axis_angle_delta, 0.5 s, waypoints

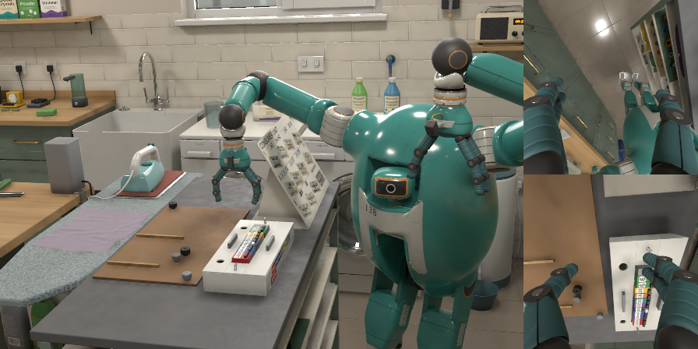R 310 -394 1024, 1 2 -100, -48 88 1, 93, tips 0 -57 146, 12 53 147, -12 54 147. L 409 305 1241, 0 0 -100, 0 -100 0, 126, tips 0 75 145, 12 -74 147, -12 -74 147. Base. Camera 1508 882 1647, -68 -67 -30, -69 72 -5

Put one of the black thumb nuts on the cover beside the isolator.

right position: 2.7 -12.9 -2.5; rotation: -0.05 -0.03 -1.00 5.8; gripper: 6.0; thumb: 0.0 1.4 0.0; index: 0.0 -2.2 0.0; middle: 0.0 -2.2 0.0
left position: 0.0 -0.1 0.1; rotation: 0.59 0.79 -0.15 0.2
base: 0.1 0.0 0.0
